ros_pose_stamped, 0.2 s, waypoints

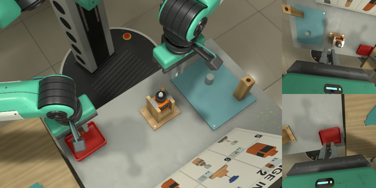R 365 -402 99, 0 1 -100, -26 -97 -1, 14. L 478 -148 191, -1 0 -100, -25 -97 0, 14. Camera 681 -475 856, -31 30 -90, 76 65 -4
right_pose: {position: {x: 0.3652, y: -0.4016, z: 0.0987}, orientation: {x: -0.991, y: 0.131, z: 0.002, w: 0.003}}
right_gripper: {position: 0.0138}
left_pose: {position: {x: 0.4777, y: -0.1482, z: 0.1909}, orientation: {x: 0.992, y: -0.128, z: -0.003, w: 0.002}}
left_gripper: {position: 0.0138}

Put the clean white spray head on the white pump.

right_pose: {position: {x: 0.3651, y: -0.4018, z: 0.0987}, orientation: {x: -0.991, y: 0.131, z: 0.002, w: 0.003}}
right_gripper: {position: 0.0002}
left_pose: {position: {x: 0.4723, y: -0.1884, z: 0.1825}, orientation: {x: 0.992, y: -0.128, z: 0.000, w: 0.003}}
left_gripper: {position: 0.0003}
